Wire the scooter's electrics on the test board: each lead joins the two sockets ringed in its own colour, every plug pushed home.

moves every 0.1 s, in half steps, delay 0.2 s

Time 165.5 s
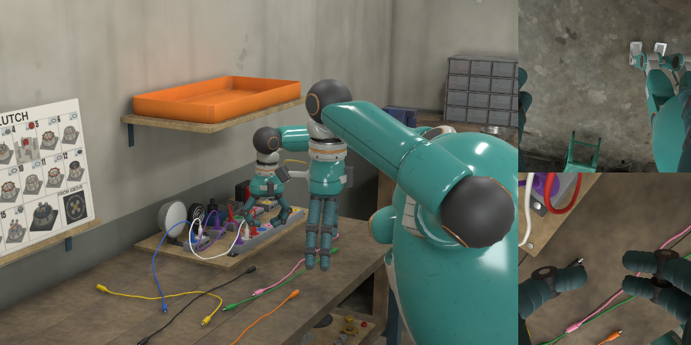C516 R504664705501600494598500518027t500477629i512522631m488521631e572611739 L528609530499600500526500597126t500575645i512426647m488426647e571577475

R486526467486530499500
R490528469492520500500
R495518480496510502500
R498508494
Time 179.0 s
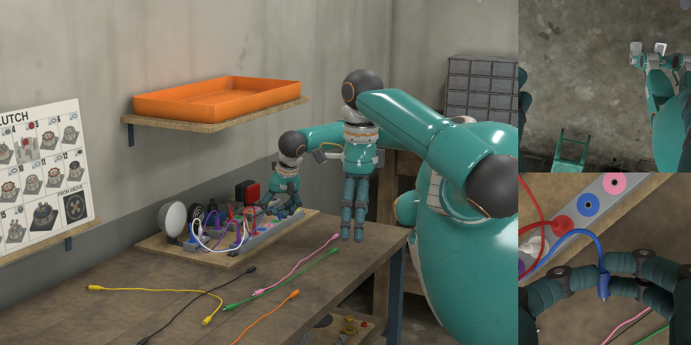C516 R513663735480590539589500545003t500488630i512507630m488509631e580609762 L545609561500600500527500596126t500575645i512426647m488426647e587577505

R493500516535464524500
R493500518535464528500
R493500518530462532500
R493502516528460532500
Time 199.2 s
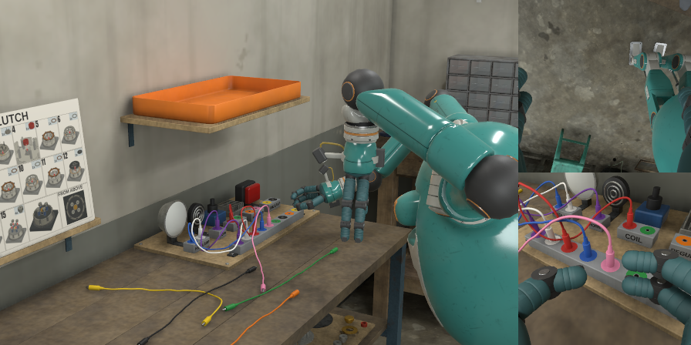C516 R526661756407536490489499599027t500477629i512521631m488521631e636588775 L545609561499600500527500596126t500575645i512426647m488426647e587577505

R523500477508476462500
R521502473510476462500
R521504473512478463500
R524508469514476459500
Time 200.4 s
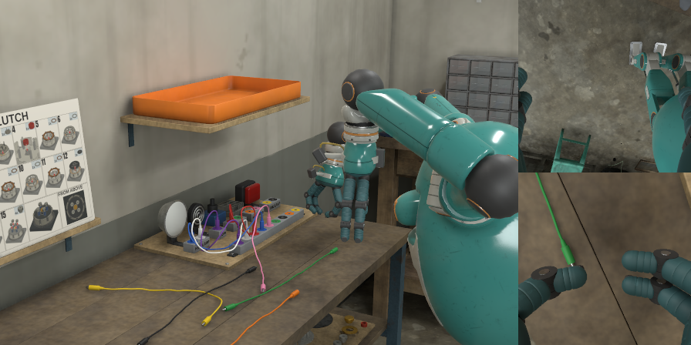C516 R545666735485598487433500574027t500477629i512521631m488521631e617600776 L545609561500600500527500596126t500575645i512426647m488426647e587577505

R517520473527478475500
R519524475523484483500
R519530475517488489500
R513522485508494492500
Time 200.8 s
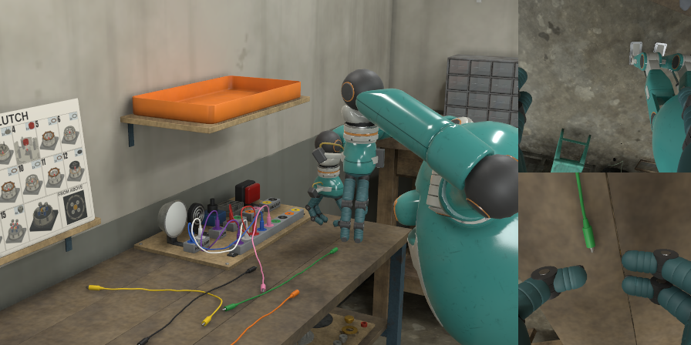C516 R550671728506599508421500561027t500477629i512521631m488521631e601608773 L545609561500600500527500596126t500575645i512426647m488426647e587577505

hold
R502502500
R502500500500500500500
R500502500
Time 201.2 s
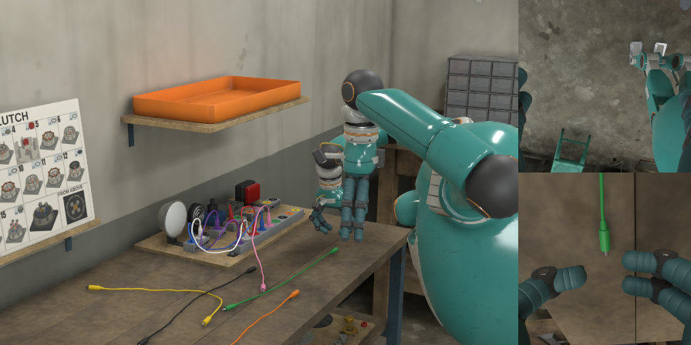C516 R552675726510598514418500558027t500477629i512521631m488521631e598611771 L545609561500600500527500596126t500575645i512426647m488426647e587577505

R496518498500498500500
R494540494500496500500
R492548492
R492546492500498500500
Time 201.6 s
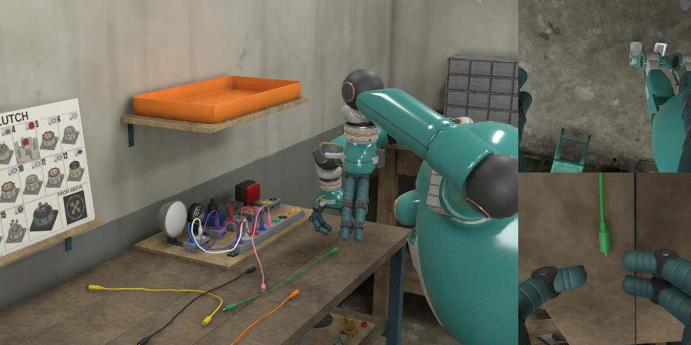C516 R552678725510598514418500557027t500477629i512521631m488521631e597613771 L545609561500600500527500596126t500575645i512426647m488426647e587577505

R496538496
R498528498
R500520500
R500516500
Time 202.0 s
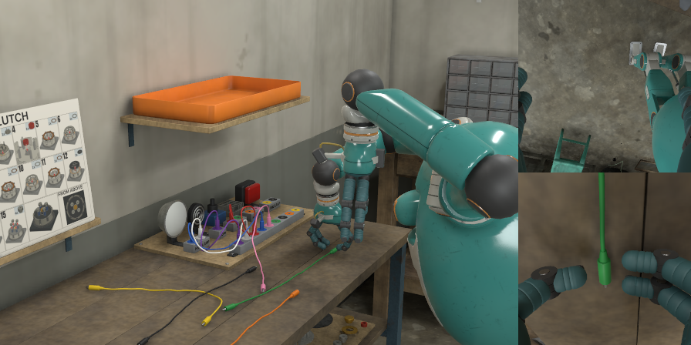C516 R550687724510598514417500556027t500477629i512521631m488521631e595619769 L545609561500600500527500596126t500575645i512426647m488426647e587577505

hold
R502506498
hold
Ri500501503
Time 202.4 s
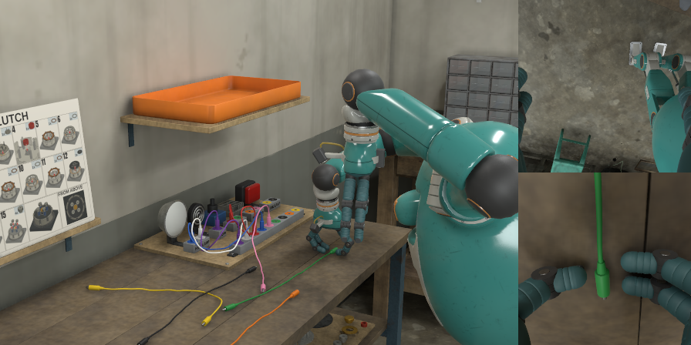C516 R550689724509598515417500556026t500477629i512520629m488521631e595619769 L545609561500600500527500596126t500575645i512426647m488426647e587577505

Rt500503500i500500503m500497500
Rt500506500i500497502m500495500
Rt500505500m500495500
Rt500504500i500496502m500495500
Ri500497502m500495500
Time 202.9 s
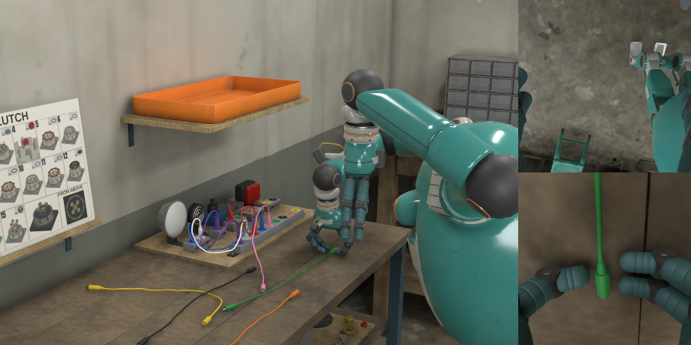C516 R550689724509599514417500556019t500482629i512518629m488517631e596619769 L545609561500600500527500596126t500575645i512426647m488426647e587577505

Rt500502500i500497502m500495500
Rt500503500i500497502m500495500
Rt500503500i500497502m500495500
Rt500504500i500497502m500495500
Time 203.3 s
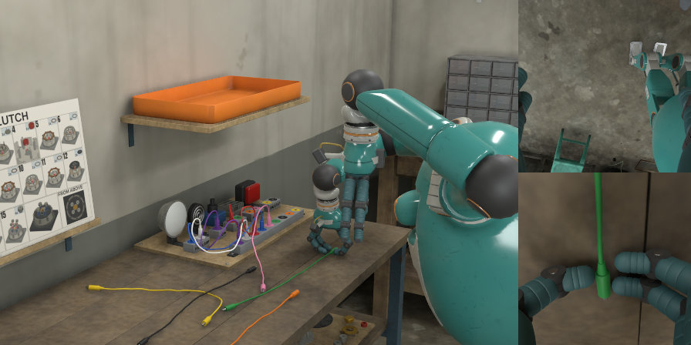C516 R550689724509599514417500556012t500485630i512515629m488512631e595619769 L545609561500600500527500596126t500575645i512426647m488426647e587577505

Rt500499500i500497502m500500499
Ri500497501
Ri500496501
hold
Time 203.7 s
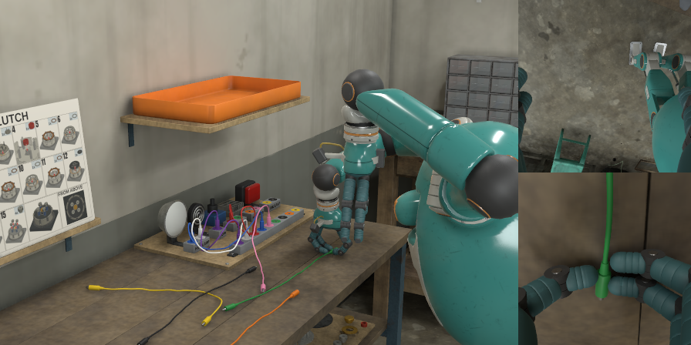C516 R550689724509599514417500556009t500485630i512512629m488510631e595619769 L545609561500600500527500596126t500575645i512426647m488426647e587577505

Ri500497501
Ri500497501
hold
Rt500503499i500501501m500499500
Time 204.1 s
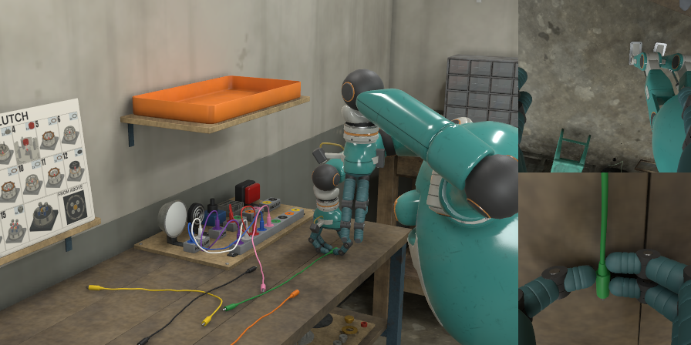C516 R550689724509599514417500556008t500485629i512508629m488511630e595619769 L545609561500600500527500596126t500575645i512426647m488426647e587577505

Rt500511494i500495498m500493496
Rt500518489i500489494m500487492
R502504500t500520486i500485492m500483490
Ri500485492
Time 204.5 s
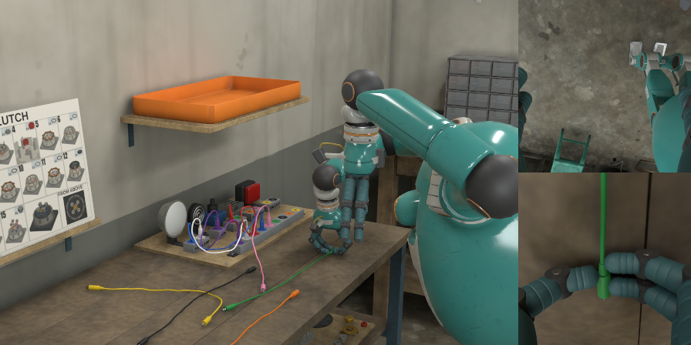C516 R550689724509599514417500556004t500488628i512508628m488510630e595619769 L545609561500600500527500596126t500575645i512426647m488426647e587577505

R502500500t500519486i500485492
R502494500t500520485m500482489
R502486500i500484491
R500480500t500518487i500486492m500483490
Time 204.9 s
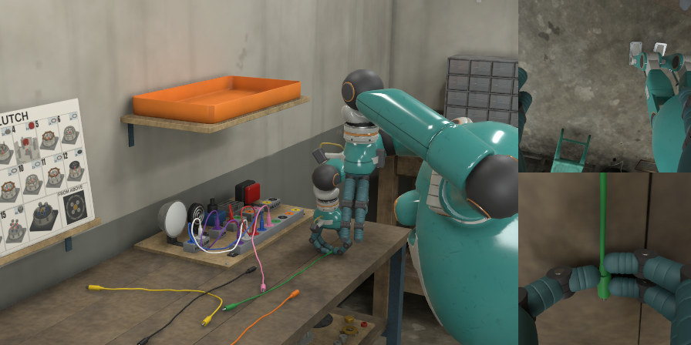C516 R550689724510598514417500556003t500488629i512507629m488510630e595619769 L545609561500600500527500596126t500575645i512426647m488426647e587577505

R500476500t500515490i500488494m500486492
R500474500
R500480500
hold
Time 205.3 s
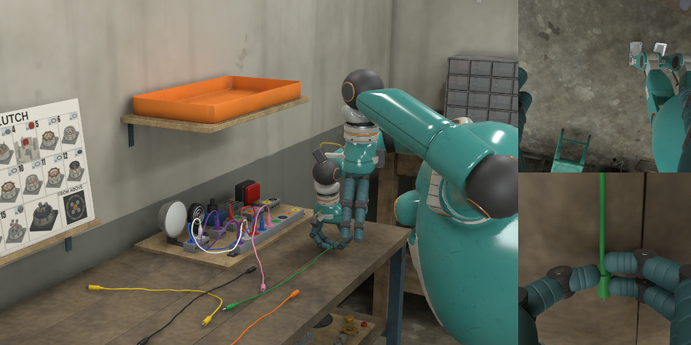C516 R550684724510598514417500556003t500488630i512507630m488510631e596617770 L545609561499600500527500596126t500575645i512426647m488426647e587577505

hold
hold
hold
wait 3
R487470515498504502500
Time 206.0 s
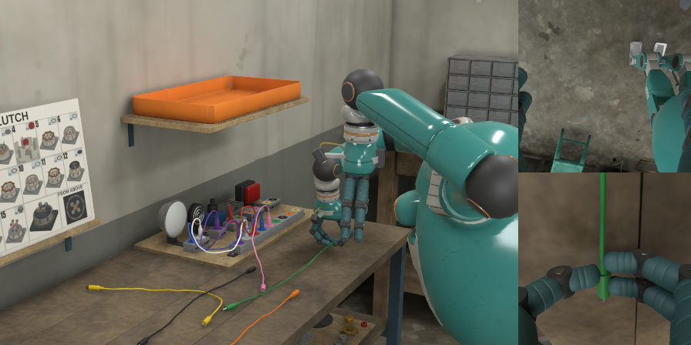C516 R550683724510598514417500556003t500488630i512507630m488510631e596616770 L545609561500600500527500596126t500575645i512426647m488426647e587577505

R474442533494510506500
R465430558485522511500
R460434578477530519500
R455446594473536527500
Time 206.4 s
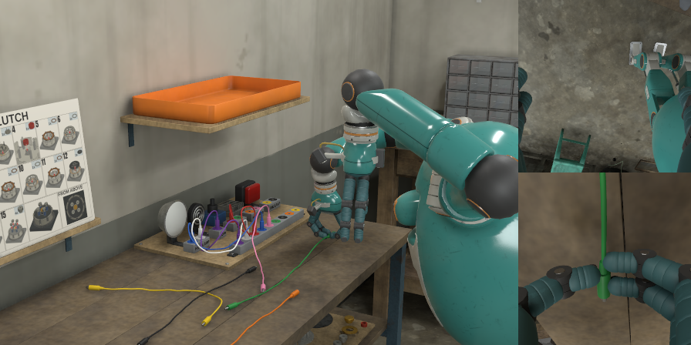C516 R547674729507599510420500560003t500488630i512507630m488510631e600609772 L545609561500600500527500596126t500575645i512426647m488426647e587577505

R449462597470536532500
R443476593470534538500t500517488i500487492m500485491e566466509
R437484585470534542500t500519486i500486491m500484490
R434490573474532547500t500520485i500484490m500482489
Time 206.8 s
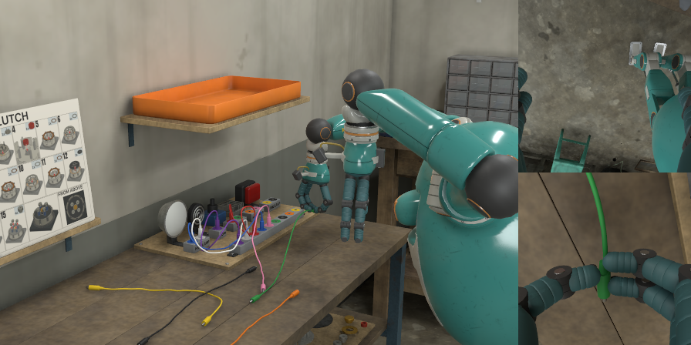C516 R535663749486598489439500579003t500488630i512507630m488510631e616600776 L545609561500600500527500596126t500575645i512426647m488426647e587577505

R431498560475530549500t500521483i500483489m500481488
R429502548477528551500
R430504542479526555500
R430506534483526555500
